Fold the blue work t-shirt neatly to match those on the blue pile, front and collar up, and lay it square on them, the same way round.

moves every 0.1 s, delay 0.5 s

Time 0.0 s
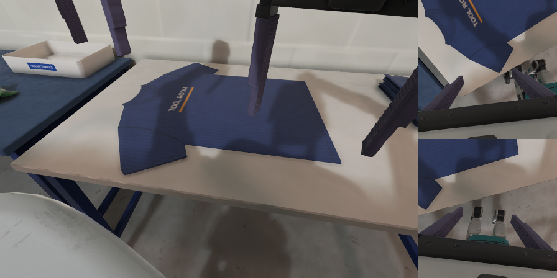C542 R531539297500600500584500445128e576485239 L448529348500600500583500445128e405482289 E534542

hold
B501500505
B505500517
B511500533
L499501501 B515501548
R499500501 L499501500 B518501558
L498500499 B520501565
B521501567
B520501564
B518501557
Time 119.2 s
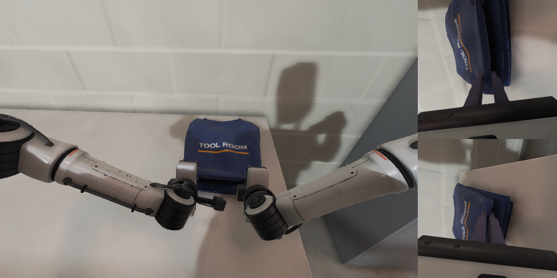C542 R531626343507561579495579439007e586539290 L489626347507561579495579439024e417552302 E506542

R499498488e499498500 L499498488
R498497484499500500503e499497500 L499497484499500500503
R498494481e500496500 L498494481499500500500
R498491479498500500504e501495499 L497491479498500501504
R498487478497500500500e501490499 L498487478497500501500
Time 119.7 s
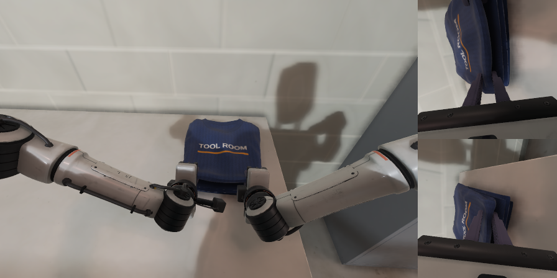C542 R531626342507561579495579439027e586538290 L489626346507561579495579439025e417552302 E506542

R498484477496500501506 L498483477496500500506
R498479477495501501500 L498478477495500500500
R498474478494501500506 L498474478494500501506
R498470482493500500500 L499470482493499501500
R499468487492500501500 L499469487492499501500
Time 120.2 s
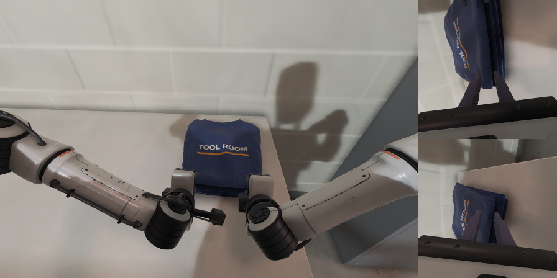C542 R530622332507563577495577437034e586536290 L488622336507563577494578437034e417550302 E506542

R499479492494500501500 L499479493494500501500e495481500
R499493497 L500492498
hold
hold
hold
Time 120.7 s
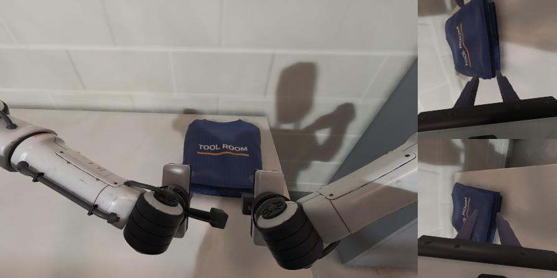C542 R529608321506572570494570429046e589526288 L487608324506572569494570429046e414543302 E506542

hold
R504498499498500500505 L497499499498500500505
R508496497496500500516 L493496497496500500516
R512493494494500501500 L488493496494500500500
R515491491491500501529e520486483 L484491495492500501529
R517489490490500501500 L482490494490500501500
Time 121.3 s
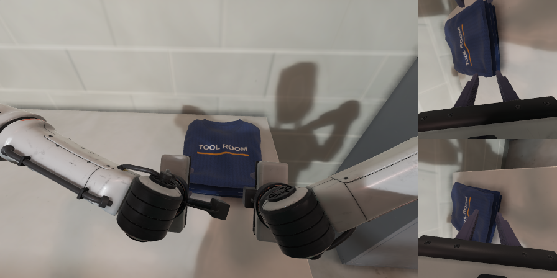C542 R529604319506574567493567426046e592521286 L487604323506574567493567426046e413538302 E506542

R518489490490500501512 L481489493490500501518
R519489490490500501500 L481488492490500501500
R519489490490500500512 L481489492490500501512
R518488489490500500500 L480489493490500501500
R518488489490501501513 L480489493490500501513
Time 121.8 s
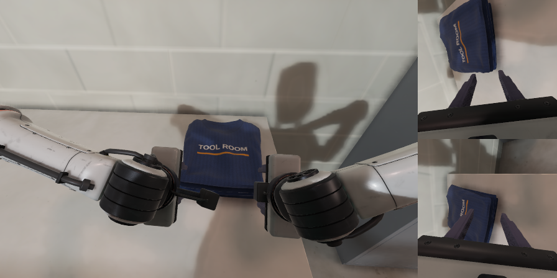C542 R534602317505580560493560420075e599517280 L482602321505580560493560420069e406535299 E506542

R519489490489501501500 L481488493490499501500
R519489490489500501511 L481488493490499502511
R518488490490500501500 L482489493490500502500
R516489490491500500505e510497485 L483490494491500501505
R513492493494500500500e506497489 L487492495493500501500
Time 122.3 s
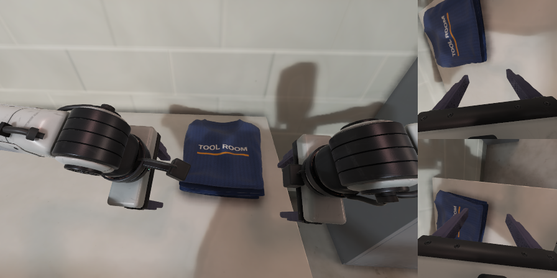C542 R544595311504590543493543410099e613512268 L471595317504590543492543410099e393530290 E506542

R508495495496500500500 L491494496495500501500
R504498497497500500500 L496497499
hold
hold
R500500500
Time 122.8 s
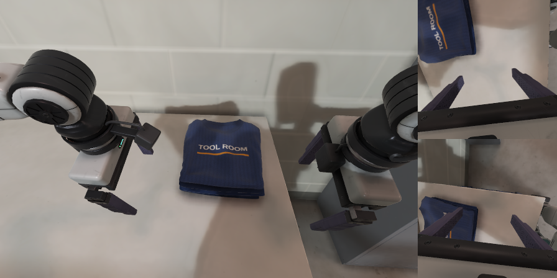C542 R554589305502597525492525403128e621512258 L461589313502597525491525404128e385527283 E506542

hold
hold
hold
hold
hold
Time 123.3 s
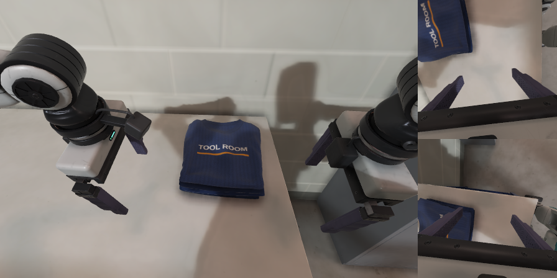C542 R557587304501598521492521402128e622512256 L459587312502598521491521403128e384527281 E506542

hold
hold
hold
hold
hold
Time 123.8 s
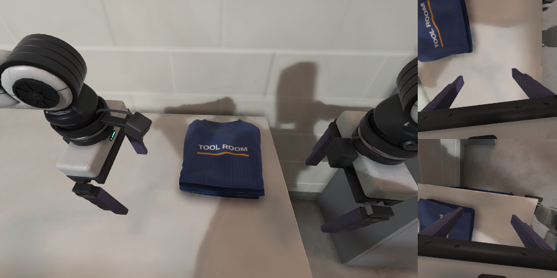C542 R557587304502598521492521403128e622512256 L459587312502598521491521403128e384527282 E506542

hold
hold
hold
hold
hold
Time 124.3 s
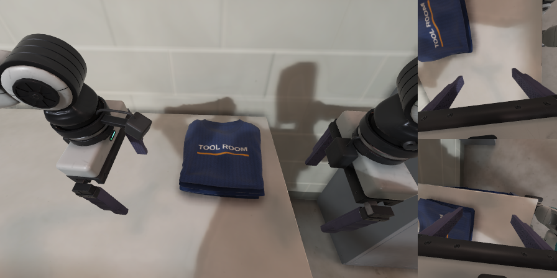C542 R557587304502598521492521403128e622512256 L459587312502598521491521403128e384527282 E506542

done
